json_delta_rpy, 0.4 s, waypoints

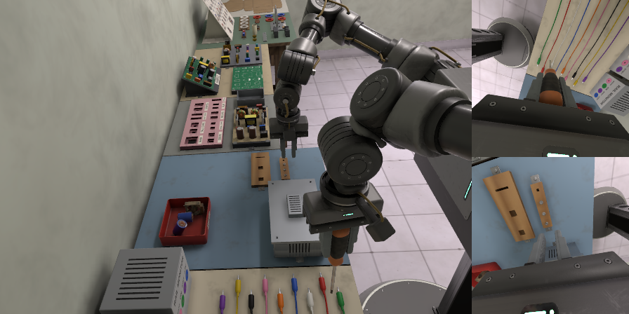R 467 -266 103, 0 0 -100, -100 -1 0, 20. L 420 223 272, 0 0 -100, 98 18 0, 29. Camera 528 615 782, 9 -79 -61, -99 -4 -10

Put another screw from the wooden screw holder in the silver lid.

{"right": {"position": {"x": 10.3, "y": -52.4, "z": -48.8}, "rotation": {"roll": -0.3, "pitch": -0.1, "yaw": 0.0}}, "left": {"position": {"x": -0.2, "y": 0.1, "z": 0.0}, "rotation": {"roll": 0.0, "pitch": 0.0, "yaw": 0.1}, "grip": 0.00}}
